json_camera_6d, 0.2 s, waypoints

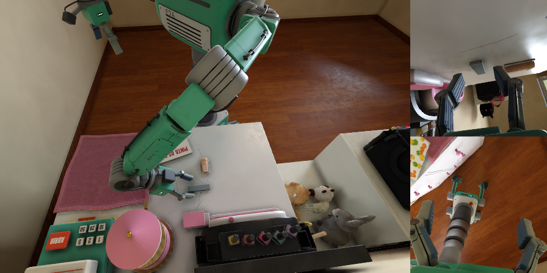R -333 -315 652, 0 57 82, -72 -57 40, 116. L -52 168 627, 74 32 59, -11 -81 57, 49. Base. Camera 637, 0 -57 -82
{"right": {"position": [-0.333, -0.315, 0.652], "rotation": [-0.698, 0.586, -0.412, -0.716, -0.574, 0.397], "gripper": 0.116}, "left": {"position": [-0.052, 0.168, 0.627], "rotation": [-0.666, 0.487, 0.566, -0.109, -0.813, 0.572], "gripper": 0.049}, "base": [0.000, 0.000, 0.000]}

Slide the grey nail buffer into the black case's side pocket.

{"right": {"position": [-0.333, -0.315, 0.652], "rotation": [-0.698, 0.585, -0.413, -0.716, -0.573, 0.397], "gripper": 0.116}, "left": {"position": [-0.052, 0.174, 0.635], "rotation": [-0.669, 0.487, 0.561, -0.109, -0.811, 0.575], "gripper": 0.049}, "base": [0.000, 0.000, 0.000]}
